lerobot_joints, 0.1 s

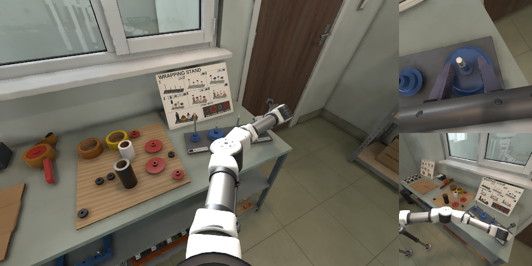R joints -7 77 83 47 142 70 108, 1023 -142 57, 59 25 -77, 40 -92 1, 39. Torso joints 578. Base. Camera 252 16 656, 72 15 -67, 20 -98 0
{"j1.pos": -6.6, "j2.pos": 77.0, "j3.pos": 82.9, "j4.pos": 46.5, "j5.pos": 141.7, "j6.pos": 69.6, "j7.pos": 108.3, "grip.pos": 36, "t1.pos": 577.9, "forward.pos": 0.0, "left.pos": 0.0, "turn_left.pos": 0.0}

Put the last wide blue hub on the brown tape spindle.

{"j1.pos": -10.7, "j2.pos": 76.5, "j3.pos": 82.4, "j4.pos": 57.4, "j5.pos": 143.6, "j6.pos": 75.7, "j7.pos": 104.9, "grip.pos": 71, "t1.pos": 581.3, "forward.pos": 0.0, "left.pos": 0.0, "turn_left.pos": 0.0}
